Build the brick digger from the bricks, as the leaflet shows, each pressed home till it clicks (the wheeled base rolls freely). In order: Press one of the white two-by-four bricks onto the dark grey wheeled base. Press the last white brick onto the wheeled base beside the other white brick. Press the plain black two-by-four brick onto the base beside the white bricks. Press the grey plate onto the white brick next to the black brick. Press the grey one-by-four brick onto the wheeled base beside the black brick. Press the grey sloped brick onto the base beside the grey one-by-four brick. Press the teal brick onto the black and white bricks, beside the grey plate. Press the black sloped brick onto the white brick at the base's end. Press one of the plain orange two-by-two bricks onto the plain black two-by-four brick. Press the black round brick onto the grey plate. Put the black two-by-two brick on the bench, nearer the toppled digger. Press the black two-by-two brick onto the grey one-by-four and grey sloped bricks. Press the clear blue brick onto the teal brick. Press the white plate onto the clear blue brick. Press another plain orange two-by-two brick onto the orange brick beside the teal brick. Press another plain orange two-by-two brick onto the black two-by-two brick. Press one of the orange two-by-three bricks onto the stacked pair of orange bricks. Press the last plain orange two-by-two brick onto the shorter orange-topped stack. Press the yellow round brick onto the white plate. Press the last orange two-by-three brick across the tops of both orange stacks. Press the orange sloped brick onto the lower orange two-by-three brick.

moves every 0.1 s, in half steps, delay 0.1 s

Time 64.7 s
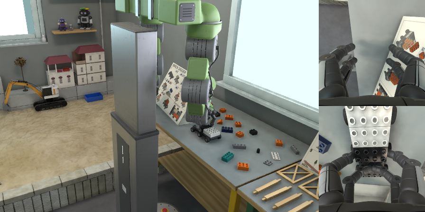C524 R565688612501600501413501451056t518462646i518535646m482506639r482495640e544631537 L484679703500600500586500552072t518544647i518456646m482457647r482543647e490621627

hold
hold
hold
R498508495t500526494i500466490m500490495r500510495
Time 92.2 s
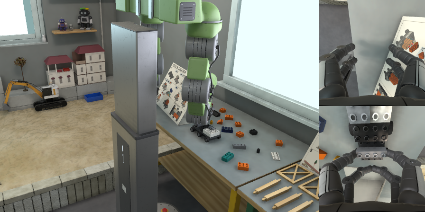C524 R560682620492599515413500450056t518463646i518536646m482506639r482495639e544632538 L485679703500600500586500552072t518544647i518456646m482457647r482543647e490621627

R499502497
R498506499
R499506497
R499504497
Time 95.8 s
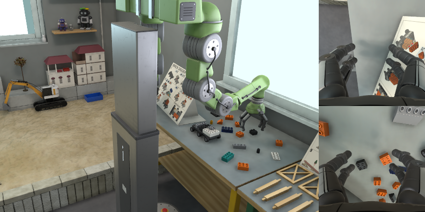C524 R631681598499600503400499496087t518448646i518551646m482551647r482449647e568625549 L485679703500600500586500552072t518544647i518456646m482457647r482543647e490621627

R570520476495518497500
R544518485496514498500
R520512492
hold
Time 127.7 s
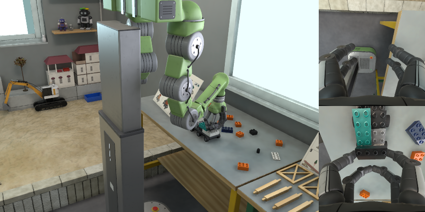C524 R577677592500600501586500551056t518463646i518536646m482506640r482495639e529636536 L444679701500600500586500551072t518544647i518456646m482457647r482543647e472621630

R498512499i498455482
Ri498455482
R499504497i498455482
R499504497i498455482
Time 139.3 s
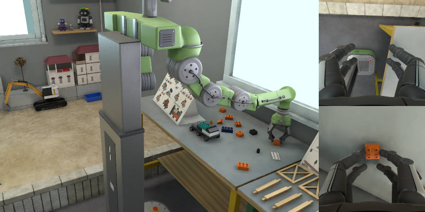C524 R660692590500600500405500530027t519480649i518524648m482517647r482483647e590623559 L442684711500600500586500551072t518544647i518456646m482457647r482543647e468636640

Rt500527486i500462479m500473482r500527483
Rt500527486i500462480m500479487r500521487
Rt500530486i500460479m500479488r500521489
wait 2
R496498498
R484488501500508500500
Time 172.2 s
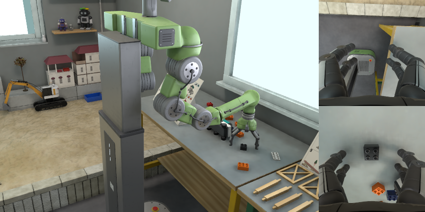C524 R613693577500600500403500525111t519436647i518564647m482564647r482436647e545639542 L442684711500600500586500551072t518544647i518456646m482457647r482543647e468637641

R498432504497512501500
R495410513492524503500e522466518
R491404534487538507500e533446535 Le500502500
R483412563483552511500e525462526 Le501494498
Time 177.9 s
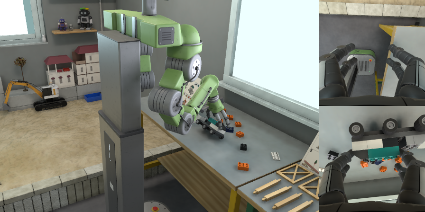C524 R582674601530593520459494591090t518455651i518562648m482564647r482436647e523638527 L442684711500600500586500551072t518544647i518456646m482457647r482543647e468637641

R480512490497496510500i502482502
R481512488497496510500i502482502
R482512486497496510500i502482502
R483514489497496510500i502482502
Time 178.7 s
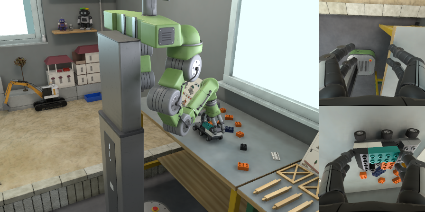C524 R574680597518597517454493589090t518455651i518562648m482564647r482436647e521638525 L442684711500600500586500551072t518544647i518456646m482457647r482543647e468637641

R491510495499498506500i502482502
R492510494497498505500i502482502
Ri502481502
Ri502481502
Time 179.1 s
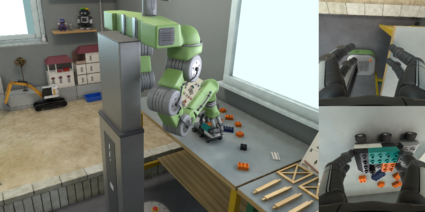C524 R572681596515598515453493588090t518455651i518562648m482564647r482436647e521639525 L442684711500600500586500551072t518544647i518456646m482457647r482543647e468637641

Ri502481502
Ri502481502
Rt500510500i502486502
R499502497t500503500i501495501
R499500497t500499500i500501500m500501500
Rt500499500m500502500r500498500
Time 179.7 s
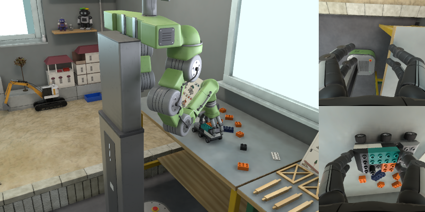C524 R572681597515598515453493588091t518455651i518562648m482564647r482436647e521639525 L442684711500600500586500551072t518544647i518456646m482457647r482543647e468637641

Rt500499500i500502500m500503500r500497500
R501498498t500498500i500502500m500503500r500496500
R501496498t500497501i500503501m500503500
R501488498t500494500i500502500m500501500r500499500
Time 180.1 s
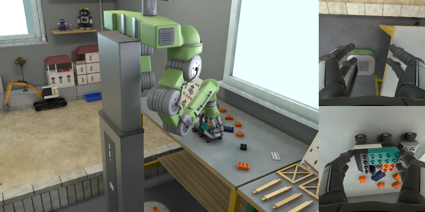C524 R572681596514598515453493588097t518452651i518565647m482568647r482432647e521639525 L442684711500600500586500551072t518544647i518456646m482457647r482543647e468637641

R501482498t501488498m500499500r500501500
R499474497t501487496i500499499m500498500
R499470497t501488496i500500499
R501470498
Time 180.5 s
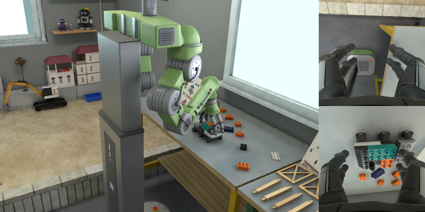C524 R572677596514598515453493588110t518439649i518566647m482567647r482433647e521637526 L442684711500600500586500551072t518544647i518456646m482457647r482543647e468637641

R501476498t500496499
R501486498t500498499
R501494498
hold
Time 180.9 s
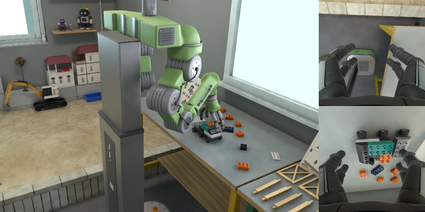C524 R572673596514598515453493588116t519434647i518566647m482567647r482433647e522636526 L442684711500600500586500551072t518544647i518456646m482457647r482543647e468637641

hold
R511486510499492502500t500506500i500495500m500495500r500505500
R527474521498482504500t500511500i500489500m500489500r500511500e530494542
R564476529494468503500t500511500i500489500m500488500r500511500e553492568
R597494526490454506500t500508500i500489500m500489500r500511500e571488580
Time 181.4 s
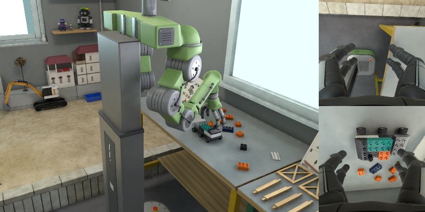C524 R575670599512598515448493585106t519439647i518562647m482562647r482438647e525635530 L442683711500600500586500551072t518544647i518456646m482457647r482543647e468637641

R620510504490448506500t500505500i500489500m500488500r500511500e579484570
R623528476488446505500t500504500i500489500m500488500r500511500
R612540445487448503500t500505500i500489500m500488500r500511500
R595546425488450501500t500507500i500489500m500488500r500512500
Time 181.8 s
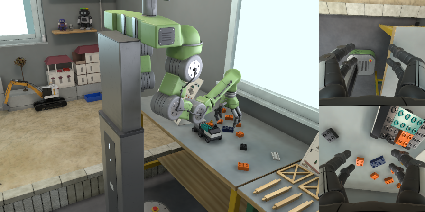C524 R597672600502599510422496562084t519448647i518548647m482547647r482452647e540632544 L442684712500600500586500551072t518544647i518456646m482457647r482543647e468637641

R567550411489452499500t500508500i500490500m500495500r500510500
R542554409490456497500t500509500i500495500m500495500r500505500
R517550428493470496500t500509500i500496500m500497500r500504500
R502542454495484497500t500504500
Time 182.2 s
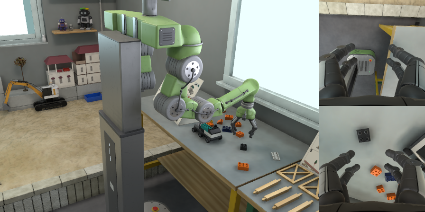C524 R612682583499600503405498532064t519457647i518537647m482538647r482463647e547631544 L443684711500600500586500551072t518544647i518456646m482457647r482543647e468637641

R496524478t500505500
Ri500495499m500495499r500505499
Rt500508499i500489498m500488498r500511498
Rt500501500i500499500m500498500r500501500
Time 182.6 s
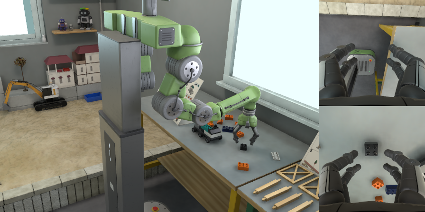C524 R612688577500600500403500525055t519464647i518534647m482535647r482466647e545633541 L442684711500600500586500551072t518544647i518456646m482457647r482543647e468637641

R499502497t500502500i500499501m500500501r500501501
R501512498t500506500i500496501m500497501r500504501
R501520498500502500500t500512500i500489500m500489500r500511500
R501524498t500512500i500488500m500488500r500512500
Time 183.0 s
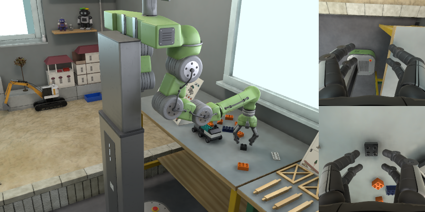C524 R613689578500600500403500526046t519468647i518530647m482530647r482470647e545634542 L442684711500600500586500551072t518544647i518456646m482457647r482543647e468637641

R499522497t500512500i500488500m500488500r500512500
R499516497t500509500i500493500r500507500
R499510497t500509496i500485494m500488495r500512495
Rt500519491i500470485m500477487r500523487
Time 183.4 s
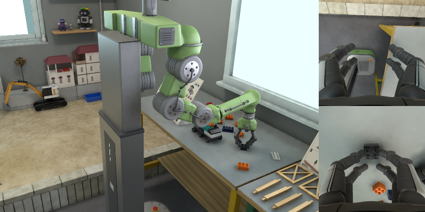C524 R613693578500600500404500526027t519479648i518522648m482517647r482484647e545635542 L442684711500600500586500551072t518544647i518456646m482457647r482543647e468637641

Rt500526486i500460477m500470481r500530481
Ri500462479m500478487r500522487
Rt500528487i500460479m500479488r500522488
hold
Rm500479488
hold
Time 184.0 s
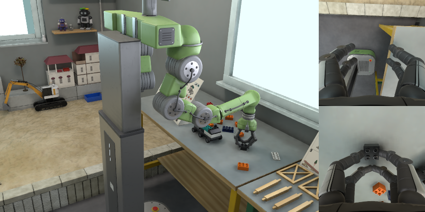C524 R613693578500600500404500526025t519480646i518520646m482506641r482496641e545635542 L442684711500600500586500551072t518544647i518456646m482457647r482543647e468637641

R496500498500498500500
R490484506500492500500
R479466514501482498500
R460446533501474498500
R441434553500468500500
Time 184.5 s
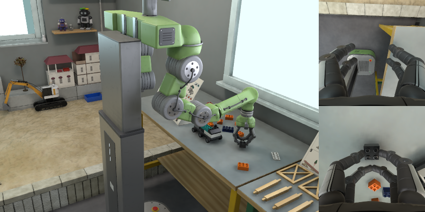C524 R610689580501600500402501518025t519480646i518520647m482505641r482495641e544634542 L443684711500600500586500551072t518544647i518456646m482457647r482543647e468637641

R428430564499468502500e483480511
R421432570501468503500e485488515
R418436575501470503500e488490519
R417440577502470501500e490486524
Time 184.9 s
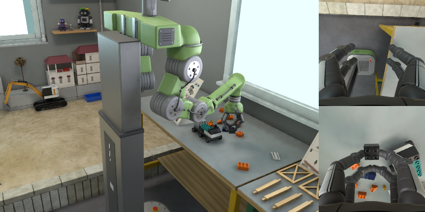C524 R595675594501600500400501495025t519480646i518520647m482505641r482495641e540631543 L442684711500600500586500551072t518544647i518456646m482457647r482543647e468637641

R417444578500470500500e494484529
R411452580499470502500
R409466584501466503500
R411488580501464503500
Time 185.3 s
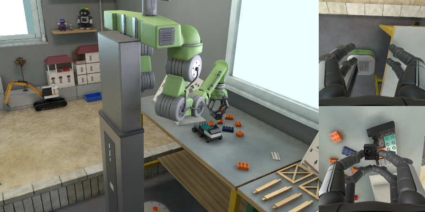C524 R578665610501600499403501474025t519480646i518520647m482505641r482495641e537627549 L442684711500600500586500551072t518544647i518456646m482457647r482543647e468637641

R429530562501468503500
R455566540502474501500e491534513
R477572518502484501500e493538501 Le500492500
R491556504
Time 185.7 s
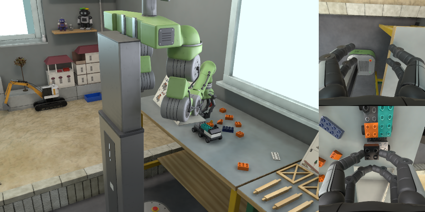C524 R565672622501600499411500454025t519480646i518520647m482505641r482495641e535629554 L442684712500600500586500551072t518544647i518456646m482457647r482543647e468637640

R498530499
hold
hold
hold
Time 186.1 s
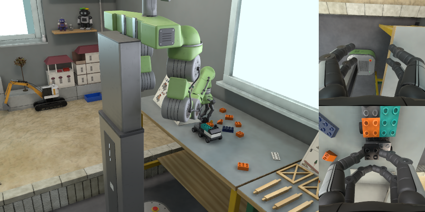C524 R565678623500600500412500453025t519480646i518520647m482505641r482495641e535633554 L442684711500600500586500551072t518544647i518456646m482457647r482543647e468636640

R500502500
R500506500
R498506499
R498504499
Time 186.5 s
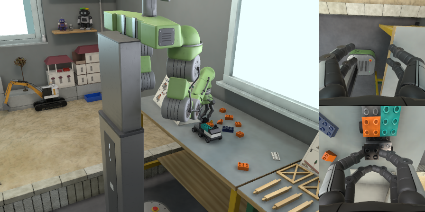C524 R565679623500600500412500453025t519480646i518520647m482505641r482495641e535634554 L442684711500600500586500551072t518544647i518456646m482457647r482543647e468636640

R499504497
R499506497
R497510496
R497516496
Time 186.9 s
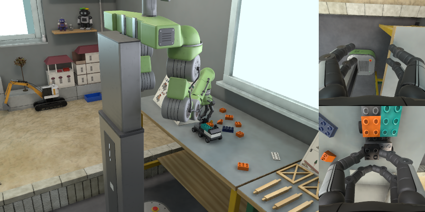C524 R564680623500600500412500453025t519480646i518521647m482505641r482495641e535635554 L442684711500600500586500551072t518544647i518456646m482457647r482543647e468636640

R497522494
R497524494
hold
hold
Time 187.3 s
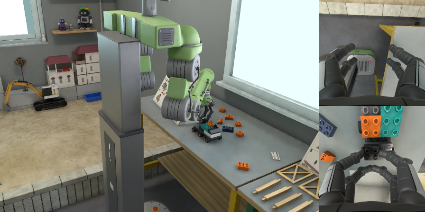C524 R564681624501600500412501453024t519480646i518520646m482505641r482495641e535635554 L442684711500600500586500551072t518544647i518456646m482457647r482543647e468636640

hold
R498510495t500515495i500479492m500488494r500511494
R499500497t500499500i500499500m500499500r500501500
R501500498i500501500m500501500r500499500
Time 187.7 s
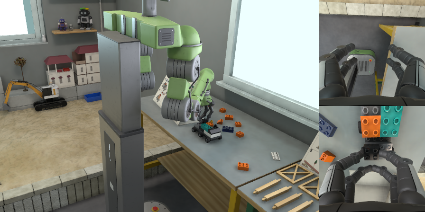C524 R564681624501600500412501453025t519479646i518520646m482506641r482495641e535635554 L442684711500600500586500551072t518544647i518456646m482457647r482543647e468636640

Rt500499500i500501500m500501500r500499500
R499500497t500499500i500501500m500502500r500499500
R499494497500502500500t500498500i500501500m500502500r500498500
R508476497500512500500t500491500i500508500m500515503r500485503
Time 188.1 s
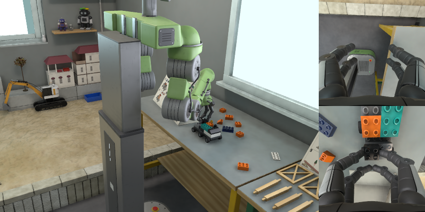C524 R564681624500600500412500453030t519477646i518523647m482508642r482493642e535635554 L442684711500600500586500551072t518544647i518456646m482457647r482543647e468636640

R525460499500524500500t500485500i500513500m500523504r500476504
R563462501502540501500t500482500i500517500m500528504r500471504
R600474502502554501500t500482500i500518500m500526502r500473502
R624492504500560500500t500484500i500517500m500522501r500477501
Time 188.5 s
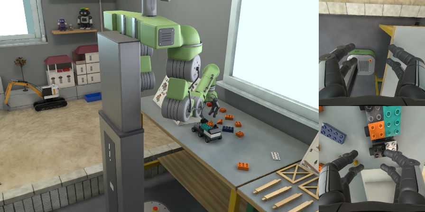C524 R573674624500600500404500473061t519460646i518537647m482532646r482468646e538632557 L442684711500600500586500551072t518544647i518456646m482457647r482543647e468636640

R631510505500560500500t500491500m500515500r500485500
R615534503501556498500t500497500
R594554501501552498500
R556558500502536496500
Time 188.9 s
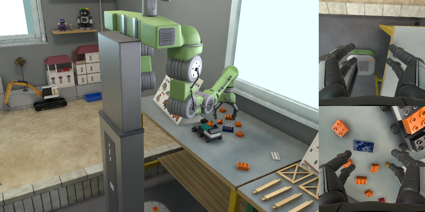C524 R598679625499600499401499515086t519449646i518550647m482550647r482450647e551632565 L443684711500600500586500551072t518544647i518456646m482457647r482543647e468636640

R523550499502516496500r500499500
R503530499
hold
R497502496503500499500
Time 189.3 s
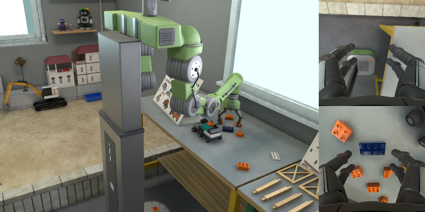C524 R604687626500600500403500526085t519449647i518551647m482550647r482449647e555636567 L442684711500600500586500551072t518544647i518456646m482457647r482543647e468636640

R499500497
hold
R499500497t500503500i500498500m500497500r500502500
R497512496t500509500i500492500m500491500r500508500
